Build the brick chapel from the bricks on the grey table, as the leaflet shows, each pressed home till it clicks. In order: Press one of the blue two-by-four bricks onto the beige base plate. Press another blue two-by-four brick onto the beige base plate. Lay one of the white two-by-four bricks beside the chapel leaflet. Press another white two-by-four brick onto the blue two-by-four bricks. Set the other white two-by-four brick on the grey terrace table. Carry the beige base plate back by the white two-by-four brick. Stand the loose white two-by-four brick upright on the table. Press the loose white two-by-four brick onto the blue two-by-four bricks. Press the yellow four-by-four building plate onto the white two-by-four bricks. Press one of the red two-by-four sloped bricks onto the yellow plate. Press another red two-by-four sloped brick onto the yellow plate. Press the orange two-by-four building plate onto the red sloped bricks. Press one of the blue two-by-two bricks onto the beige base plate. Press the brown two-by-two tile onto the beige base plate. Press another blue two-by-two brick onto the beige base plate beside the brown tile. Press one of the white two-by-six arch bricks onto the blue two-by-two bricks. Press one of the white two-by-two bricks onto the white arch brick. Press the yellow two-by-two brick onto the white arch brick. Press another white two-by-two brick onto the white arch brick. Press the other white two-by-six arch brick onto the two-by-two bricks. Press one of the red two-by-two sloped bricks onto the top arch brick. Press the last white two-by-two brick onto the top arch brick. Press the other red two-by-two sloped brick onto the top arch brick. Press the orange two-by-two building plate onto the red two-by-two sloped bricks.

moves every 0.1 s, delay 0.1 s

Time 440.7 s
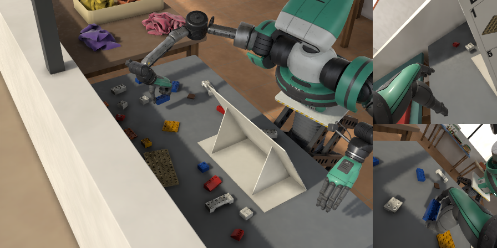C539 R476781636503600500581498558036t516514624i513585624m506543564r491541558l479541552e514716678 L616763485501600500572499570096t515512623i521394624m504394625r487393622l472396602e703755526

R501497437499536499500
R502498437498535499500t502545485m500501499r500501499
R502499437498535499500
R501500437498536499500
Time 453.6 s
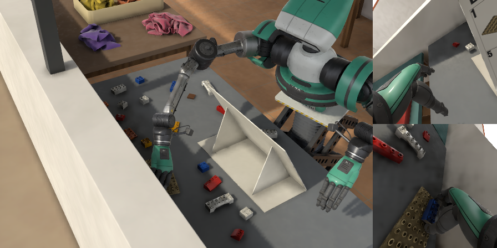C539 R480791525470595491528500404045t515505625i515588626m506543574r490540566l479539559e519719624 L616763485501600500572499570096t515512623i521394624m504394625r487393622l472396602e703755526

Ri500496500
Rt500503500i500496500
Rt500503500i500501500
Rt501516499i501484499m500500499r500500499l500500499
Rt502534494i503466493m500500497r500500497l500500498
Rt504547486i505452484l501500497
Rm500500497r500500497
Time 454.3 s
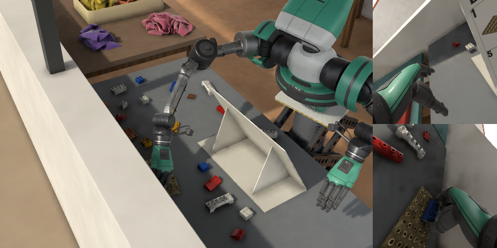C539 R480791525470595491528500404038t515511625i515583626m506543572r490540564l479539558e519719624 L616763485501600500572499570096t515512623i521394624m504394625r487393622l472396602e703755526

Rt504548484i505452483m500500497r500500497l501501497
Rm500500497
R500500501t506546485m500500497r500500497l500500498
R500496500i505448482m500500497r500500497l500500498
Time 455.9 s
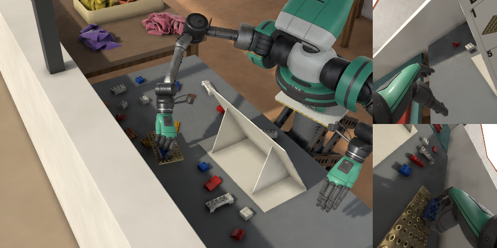C539 R483780558471595489534500406036t516514624i514586625m506545562r490542556l478541551e512709658 L616763485501600501572499570096t515512623i521394624m504394625r487393622l472396602e703755527

R514501546500497500500
R516503546501497499500
R518502544501496499500e513517546
R520502544501496499500
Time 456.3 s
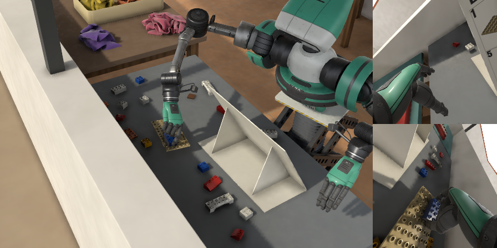C539 R489780577471595488538499407036t515514624i515586625m506545562r490543556l478541551e515714679 L616763485501600501572499570096t515512623i521394624m504394625r487393622l472396602e703755526

R521502543501496500500
R523502542500497500500
R526504541500497500500
R527507539501496499500
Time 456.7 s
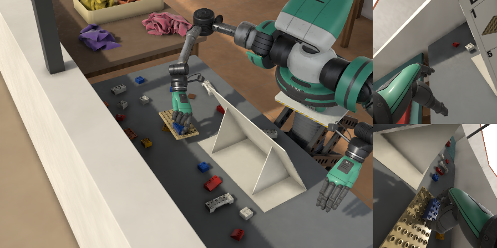C539 R498781594471595486542499409036t515514624i515586625m506545562r490543556l478541551e523722698 L616763485501600501572499570096t515512623i521394624m504394625r487393622l472396602e703755526

R528510537501496499500
R529512535501496499500
R529512533501497500500
R526512529501497500500e534517524
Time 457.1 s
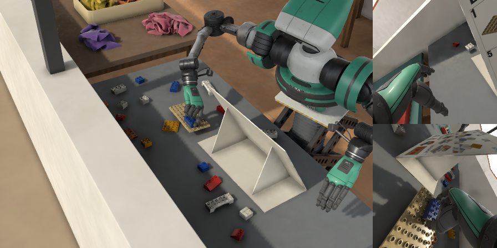C539 R509785609473595485547500412036t515514624i515586625m506545562r490543556l478541551e535730712 L616763485501600501572499570096t515512623i521394624m504394625r487393622l472396602e703755526

R521513521e527513517
R515514514500498499500t502543485e518509509
R508513508
R503511503
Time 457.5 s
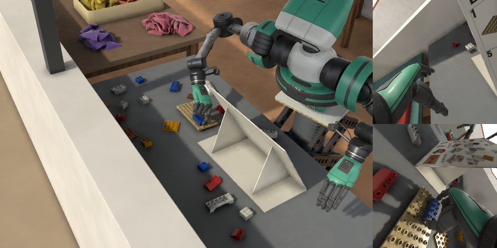C539 R517790617473595484549500413036t514514624i515586625m506545562r490543556l478541551e547736720 L616763485501600500572499570096t515512623i521394624m504394625r487393622l472396602e703755526

R501508500
R500505500
hold
hold
Rt503523496i503471496
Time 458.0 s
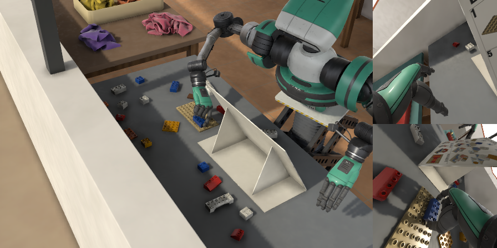C539 R517792617473595485549500413036t512514624i515586625m506545562r490543556l478541551e548736720 L616763485501600500572499570096t515512623i521394624m504394625r487393622l472396602e703755527

R500501500t500499500i500499500
Ri500501500
Rt500499500i500502500
R500501501i500502500
Rt500499500i500502500
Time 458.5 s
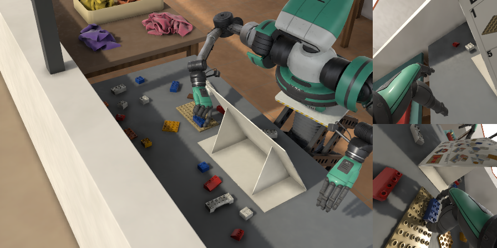C539 R517792617473595485549500413041t512511624i515588625m506545562r490543556l478541551e548736720 L616763485501600500572499570096t515512623i521394624m504394625r487393622l472396602e703755527

R500500500t502490499i500508500m500499504r500498503l500500502
Rt502490500i500508500m500498507r500497504l500499503
Rt502493500i500505500m500499508r500498506l501498506
Ri500499501m500499507
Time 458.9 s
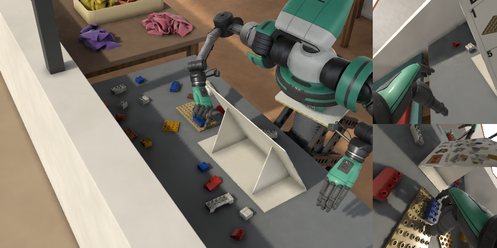C539 R517792617473595485549500413052t514503624i515596625m506544567r490541559l478541553e548736720 L616763485501600500572499570096t515512623i521394624m504394625r487393622l472396602e703755527

R500499500t501501500i500496500m500500505r500500503l500500503
R500491501i500495500r500500502l500500502
R499482504500501499500t501502500i500498500r500500503l500500502
R494476515501505498500t500499500i500499500m500500501
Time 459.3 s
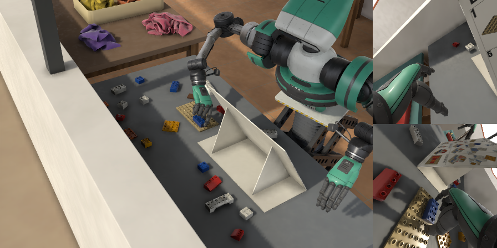C539 R517789617473595485549500413049t515503624i515591625m506543573r490540564l478540558e548736720 L616763485501600500572499570096t515512623i521394624m504394625r487393622l472396602e703755527

R487476528502509496500e523511510
R481481541502513495500e530512511
R478487549503516494500e532512510
R476493554503517493500e529507508
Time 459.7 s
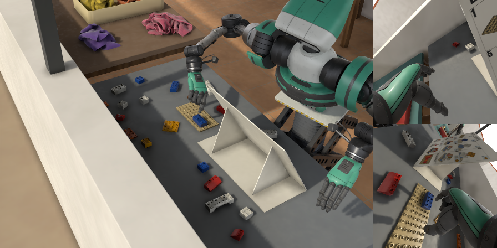C539 R512780630477597490537499407050t515502624i515591625m506543574r490540566l479540559e556739724 L616763485501600501572499570096t515512623i521394624m504394625r487393622l472396602e703755526

R475495555502518492500e526507506
R475498556502518492500e520503504
R474498555502518493500e516503503
R474500556502517493500e510500502
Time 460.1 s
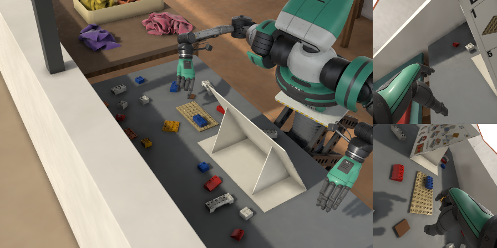C539 R502778653486599497512499401050t515502624i515591625m506543574r490540566l479540559e568742727 L616762485501600500572499570096t515512623i521394624m504394625r487393622l472396602e703755526

R475501555501517492500e505499501
R477503550501516493500e502497501
R480507544500514494500e502498501
R485512533500511496500
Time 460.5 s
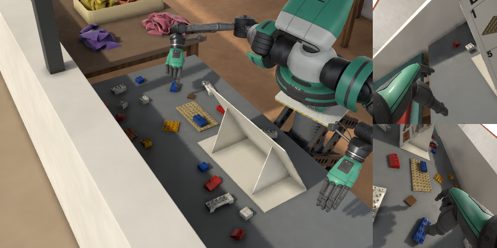C539 R493778674496600500489499401050t515502624i515591625m506543574r490540566l479540559e571742728 L616763485501600500572499570096t515512623i521394624m504394625r487393622l472396602e703754527

R490515521500507498500
R495514510501503499500
R499510503
R500505500
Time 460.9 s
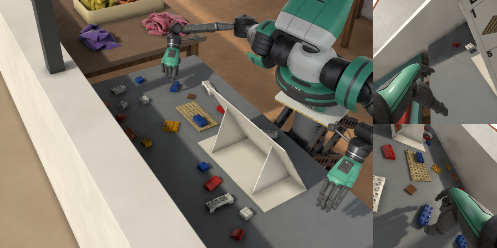C539 R489784682499600499480499402050t515502624i515591625m506543574r490540566l479540559e571742728 L616763485501600500572499570096t515512623i521394624m504394625r487393622l472396602e703755526

hold
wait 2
R500509500e500504499
R501518500500501499500e502505499
R501521501e502505499
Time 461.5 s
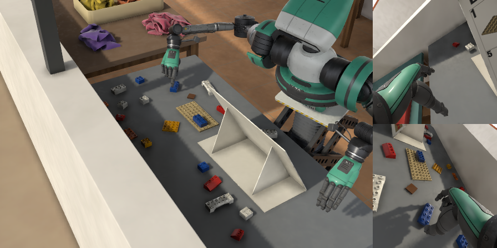C539 R489785682499600500481500402050t515502624i515591625m506543574r490540566l479540559e571742728 L616763485501600500572499570096t515512623i521394624m504394625r487393622l472396602e703755526

R500517501t500504500i500496500e501504499
R500513500t500507500i500494500e499503499
R500507499i500494500
Rt500506500i500494500
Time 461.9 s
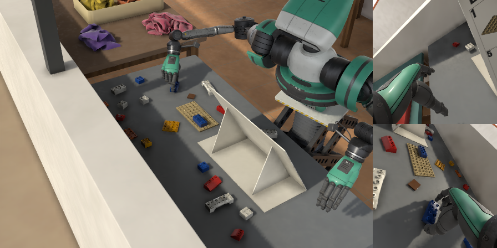C539 R490792682500600500480500402045t515505624i515588625m506543574r490540566l479540559e571744727 L616763485501600500572499570096t515512623i521394624m504394625r487393622l472396602e703754527

Rt500505500i500494500
R500501501t501508500i501492500
Rt502527497i502474497m500500497r500500498l500500498
Rt504543489i505458488r500500497
Rt504548485i505453484m500500497l501500497
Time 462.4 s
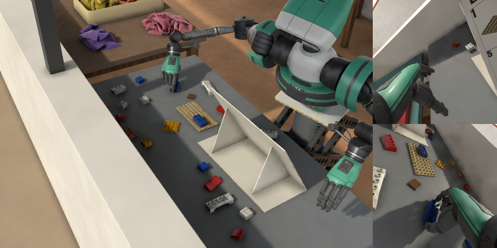C539 R490793682500600500480500402038t515510624i515583625m506543574r490540565l479540559e571744727 L616763485501600500572499570096t515512623i521394624m504394625r487393622l472396602e703754527

Rt504549484i505452483m500500497r500500497
Rt505548485m500500497r500500497l501501498
R500500500t507547485m500500497l500500498
R500492499t508545485i503449482m500500497r500500497l500500498
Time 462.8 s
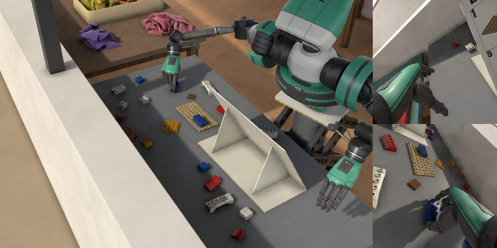C539 R490793682500600500480500402036t512513624i518585625m506543569r490540561l479540556e571744727 L616763485501600500572499570096t515512623i521394624m504394625r487393622l472396602e703754527

R502483497500499500500
R508475487500495500500m500500497r500501497l500501498
R514473476500491500500e496497500
R522477461500486500500e496499500
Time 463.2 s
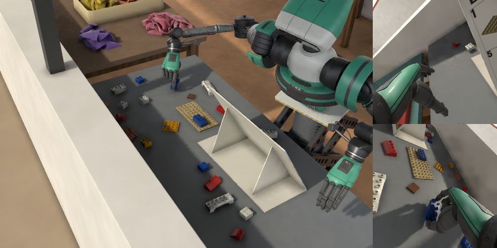C539 R491787680500600500482500402036t515513624i516585625m507543566r491540559l479540553e571742728 L616763485501600500572499570096t515512623i521394624m504394625r487393622l472396602e703754527

R528485451500482500500m500501498r499501499l500501498e492499499
R532491445499480500500e487496498
R533495445499480499500e482495497
R533498445499480499500m500501499r500501499e477496495
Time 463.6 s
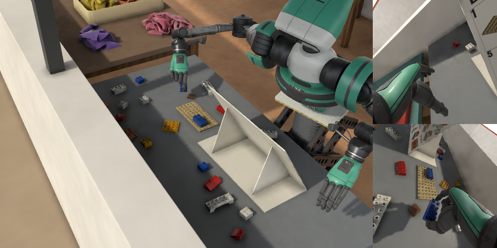C539 R501779662499600500505500400036t515514624i516585625m507544564r490542557l478541551e568741727 L616762485501600500572499570096t515512623i521394624m504394625r487393622l472396602e703754526

R532499444499480499500e470494492
R532500443499480500500e465491489
R532503445499481500500e461486486
R529506452499483500500e462487483
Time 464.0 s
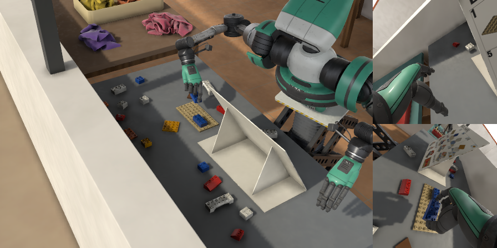C539 R515779639500600500533500406037t515514624i516585625m506545563r490543556l478542551e556738724 L616763485501600500572499570096t515512623i521394624m504394625r487393622l472396602e703755526

R524510460499486499500
R515513474499490499500
R508515486499495500500
R502512495
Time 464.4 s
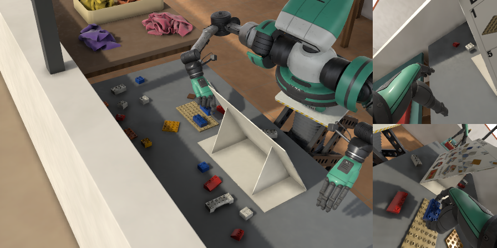C539 R525782622501600500552499415037t515514624i516585625m506545563r490543556l478542551e542733718 L616763485501600500572499570096t515512623i521394624m504394625r487393622l472396602e703755526

R500508499
R499504500500500500500
hold
hold
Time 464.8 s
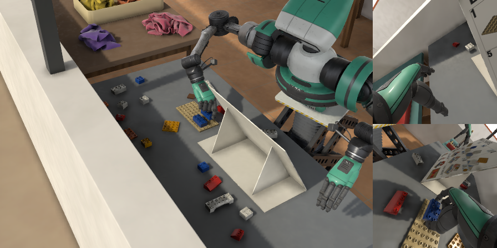C539 R525785621501600499553499415037t515514624i516585625m506545563r490543556l478542551e541732717 L616763485501600500572499570096t515512623i521394624m504394625r487393622l472396602e703755526

hold
R497509500
R495516500
R495515499
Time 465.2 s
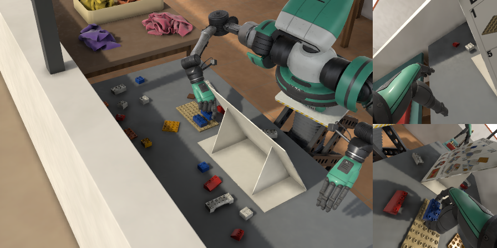C539 R525786621501600499553499415037t515514624i516585625m506545563r490543556l478542551e541732716 L616763485501600500572499570096t515512623i521394624m504394625r487393622l472396602e703755526

R496508499
R498504499
R500504499
R501503498
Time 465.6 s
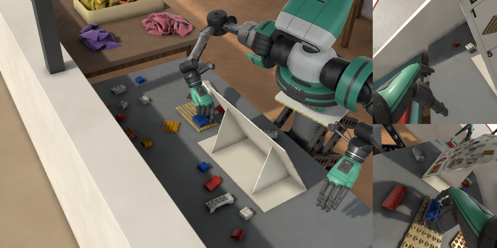C539 R523790621501600499553499415037t516514624i516585625m506545563r490543556l478542551e539731715 L616763485501600500572499570096t515512623i521394624m504394625r487393622l472396602e703755526

R502502497
R501502499
R499502502
R498502505
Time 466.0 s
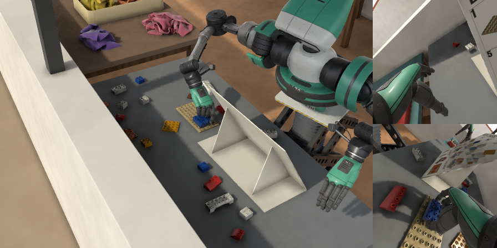C539 R524791620501600499553499415037t516514624i516585625m506545563r490543556l478542551e539731715 L616763485501600500572499570096t515512623i521394624m504394625r487393622l472396602e703755527

R498502505
R499502502
R501503498
R501507498
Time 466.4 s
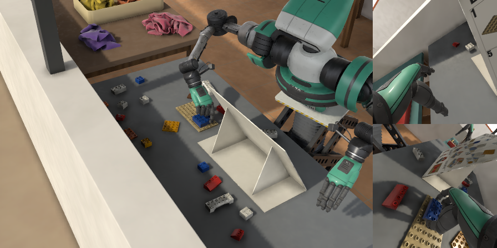C539 R523791621501600499553499415036t516514624i516586625m506545563r490543556l478542551e539731716 L616763485501600500572499570096t515512623i521394624m504394625r487393622l472396602e703755526

R501512499
R501515500
R501516500
R500516501t504546485i505450485
